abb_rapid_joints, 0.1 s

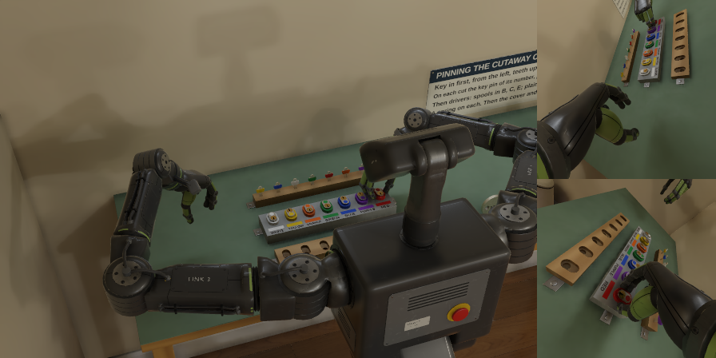R joints 87 47 -92 87 120 -64 -60, 489 -151 847, 0 2 -100, -4 100 2, 26, tips 14 25 124, 24 66 125, 6 66 126, -10 43 56, -22 42 51. L joints 99 77 -87 99 114 -71 -33, 450 339 953, -1 0 -100, -58 81 1, 50, tips 15 -15 125, 24 -79 125, 6 -80 126, -10 -40 66, -21 -39 59. Torso joints 316. Base. Camera -745 488 1998, 75 -20 -63, -29 -96 -4
T_ROB_R: MoveAbsJ [87.0,46.6,-91.6,87.4,120.5,-63.9,-60.5], vmax, fine, tool0;
T_ROB_R: g_MoveTo 25.8;
T_ROB_R: Set_thumb [13.5,24.7,124.1];
T_ROB_R: Set_index [23.8,65.6,125.3];
T_ROB_R: Set_middle [6.3,65.5,125.6];
T_ROB_R: Set_ring [-9.9,42.8,56.0];
T_ROB_R: Set_little [-21.9,42.0,50.8];
T_ROB_L: MoveAbsJ [99.4,76.8,-87.0,99.0,113.7,-70.8,-32.9], vmax, fine, tool0;
T_ROB_L: g_MoveTo 49.7;
T_ROB_L: Set_thumb [14.8,-14.6,124.6];
T_ROB_L: Set_index [24.0,-79.0,125.1];
T_ROB_L: Set_middle [6.3,-79.5,125.7];
T_ROB_L: Set_ring [-9.6,-39.9,66.2];
T_ROB_L: Set_little [-21.4,-39.3,59.3];
Set_torso [316.3];
Set_base [0.0,0.0,0.0];

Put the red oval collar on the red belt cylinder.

T_ROB_R: g_MoveTo 31.8;
T_ROB_R: Set_thumb [13.6,20.7,124.1];
T_ROB_R: Set_index [23.7,69.7,125.4];
T_ROB_R: Set_middle [6.3,69.5,125.6];
T_ROB_R: Set_ring [-10.1,42.3,55.9];
T_ROB_R: Set_little [-21.4,41.6,51.1];
T_ROB_L: g_MoveTo 49.5;
T_ROB_L: Set_thumb [14.9,-15.4,124.3];
T_ROB_L: Set_index [23.8,-79.0,124.9];
T_ROB_L: Set_ring [-9.6,-39.9,65.5];
T_ROB_L: Set_little [-21.3,-39.3,59.3];
